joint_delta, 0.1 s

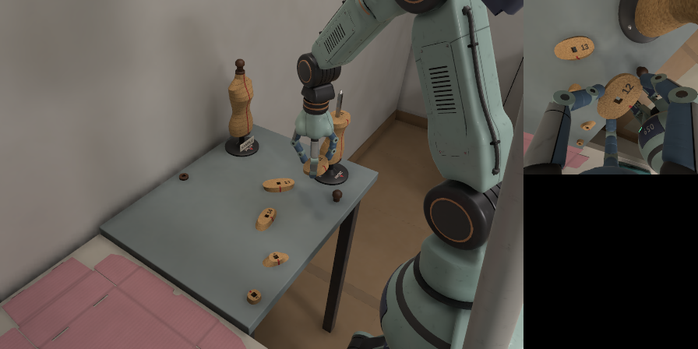R joints 28 13 120 5 40 151, 335 -189 949, -2 -1 -100, -100 6 2, 65, tips 0 -18 147, 45 27 147, -45 26 147. Torso joints 261. Base. Camera 37 634 1576, 37 -70 -61, -88 -48 1

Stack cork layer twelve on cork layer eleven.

R546433482503592477485t500506498i491495499m508495500
